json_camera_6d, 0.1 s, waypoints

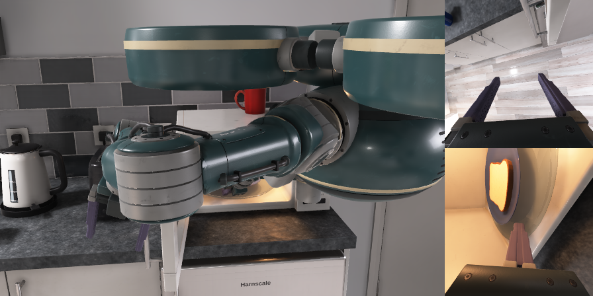R 10 146 1316, -30 37 88, 24 92 -31, 0. L -197 165 728, -28 77 57, 96 28 8, 80. Camera 1479, -1 -96 -27
{"right": {"position": [0.010, 0.146, 1.316], "rotation": [0.925, -0.115, 0.363, 0.235, 0.922, -0.309], "gripper": 0.000}, "left": {"position": [-0.197, 0.165, 0.728], "rotation": [0.098, -0.570, 0.816, 0.955, 0.284, 0.084], "gripper": 0.080}}

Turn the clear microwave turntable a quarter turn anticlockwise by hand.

{"right": {"position": [0.041, 0.150, 1.314], "rotation": [0.971, -0.080, 0.226, 0.156, 0.927, -0.341], "gripper": 0.000}, "left": {"position": [-0.196, 0.165, 0.727], "rotation": [0.098, -0.570, 0.816, 0.955, 0.284, 0.084], "gripper": 0.080}}
